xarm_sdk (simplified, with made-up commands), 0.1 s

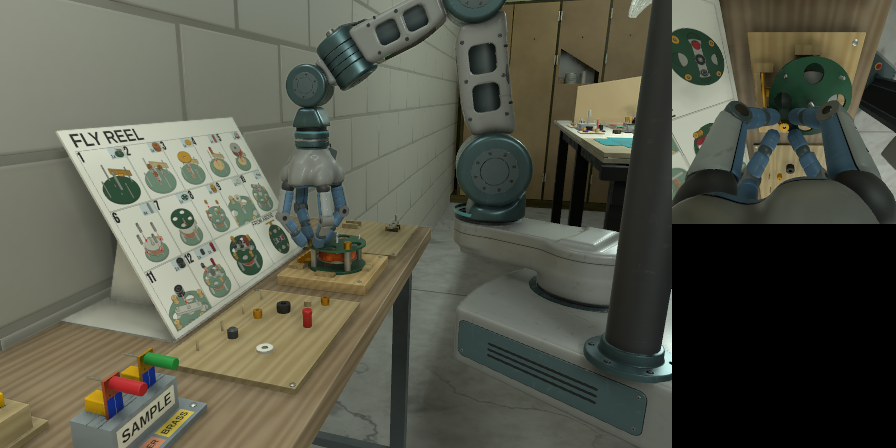R 461 196 73, 0 0 -100, -97 23 0, 23, tips 0 -21 156, 22 0 156, 0 21 156, -22 0 157. Base. Camera -233 713 317, 75 -62 -25, -64 -77 -1
arm.set_servo_cartesian([460.7, 196.2, 73.2, -179.9, 0.0, -103.6])
arm.set_gripper_position(121)
arm.move_thumb(0.0, -21.0, 156.3)
arm.move_index(21.7, 0.0, 156.2)
arm.move_middle(0.0, 20.8, 156.2)
arm.move_ring(-21.7, 0.0, 157.3)
base.move(0.0, 0.0, 0.0)

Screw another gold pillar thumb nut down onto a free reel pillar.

arm.set_servo_cartesian([459.7, 195.9, 78.6, -179.9, 0.0, -103.8])
arm.set_gripper_position(120)
arm.move_thumb(0.0, -19.0, 155.8)
arm.move_index(17.2, 0.0, 154.2)
arm.move_middle(0.0, 16.3, 154.2)
arm.move_ring(-15.1, 0.0, 154.2)
